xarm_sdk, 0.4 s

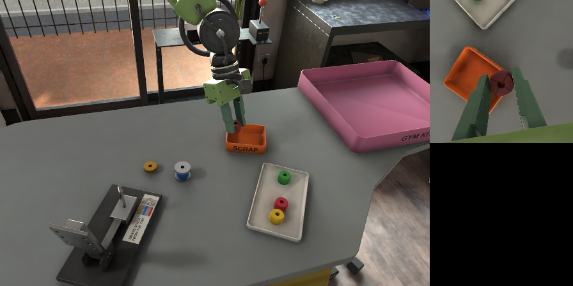R 1063 236 78, 34 -11 -93, -31 -95 0, 29. Base. Camera 1290 -365 613, -31 67 -67, 88 47 5
arm.set_servo_cartesian([1062.8, 236.5, 78.0, 179.8, -21.0, -18.2])
arm.set_gripper_position(238)
base.move(0.0, 0.0, 0.0)

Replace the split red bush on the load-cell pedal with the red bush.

arm.set_servo_cartesian([1078.9, 281.4, 53.2, 180.0, -21.2, -18.2])
arm.set_gripper_position(0)
base.move(0.0, 0.1, 0.0)
